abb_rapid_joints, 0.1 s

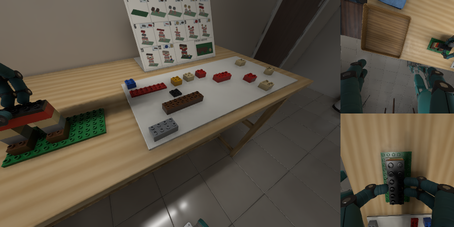R joints 105 19 -89 73 94 -75 87, 474 82 844, 0 0 -100, 98 -20 0, 28, tips 0 -25 126, 12 20 129, -12 20 130. L joints 107 94 -68 96 -71 106 -60, 441 400 1124, 0 0 -100, 0 -100 0, 126, tips 0 75 145, 12 -74 147, -12 -74 147. Torso joints 454. Base. Head -39 46. Camera 169 -51 999, 54 -44 -72, -63 -78 0
T_ROB_R: MoveAbsJ [104.7,18.5,-88.8,73.0,93.9,-75.0,87.4], vmax, fine, tool0;
T_ROB_R: g_MoveTo 27.7;
T_ROB_R: Set_thumb [0.0,-24.6,126.5];
T_ROB_R: Set_index [11.5,20.3,129.4];
T_ROB_R: Set_middle [-11.5,20.0,129.9];
T_ROB_L: MoveAbsJ [106.7,93.6,-68.1,95.5,-71.4,105.8,-60.3], vmax, fine, tool0;
T_ROB_L: g_MoveTo 126.1;
T_ROB_L: Set_thumb [0.0,75.1,145.4];
T_ROB_L: Set_index [11.5,-74.0,146.6];
T_ROB_L: Set_middle [-11.5,-74.0,146.6];
Set_torso [453.9];
Set_base [0.0,0.0,0.0];
Set_head [-38.9,45.7];

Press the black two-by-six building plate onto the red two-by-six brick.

T_ROB_R: MoveAbsJ [104.6,18.4,-88.8,72.6,94.1,-75.1,87.0], vmax, fine, tool0;
T_ROB_R: g_MoveTo 37.4;
T_ROB_R: Set_thumb [0.0,-29.6,126.5];
T_ROB_R: Set_index [11.5,27.3,129.4];
T_ROB_R: Set_middle [-11.5,27.0,128.9];
T_ROB_L: MoveAbsJ [106.6,93.5,-68.2,95.4,-71.5,105.8,-60.3], vmax, fine, tool0;
Set_base [-0.1,0.0,0.0];
Set_head [-38.8,45.7];
